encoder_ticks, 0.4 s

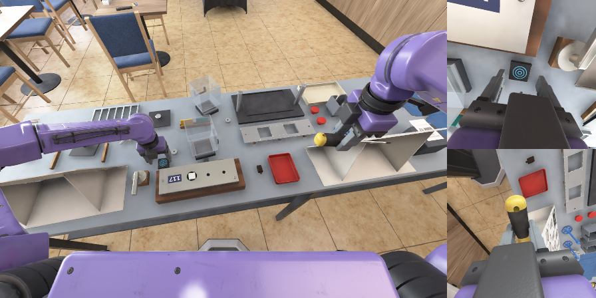R joints 134 77 68 126 -26 -127 3, 381 -300 318, 0 -1 -100, 100 1 0, 31. L joints 103 53 51 105 -70 -71 -102, 477 262 48, 1 0 -100, -16 99 0, 68. Torso joints 841. Base. Head 0 57. Camera 120 0 683, 54 0 -84, 0 -100 0
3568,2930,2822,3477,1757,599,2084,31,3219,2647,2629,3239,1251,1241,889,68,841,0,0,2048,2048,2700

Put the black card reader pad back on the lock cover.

3568,2929,2823,3476,1759,598,2085,0,3191,2627,2624,3224,1226,1273,886,68,840,0,0,2048,2048,2699
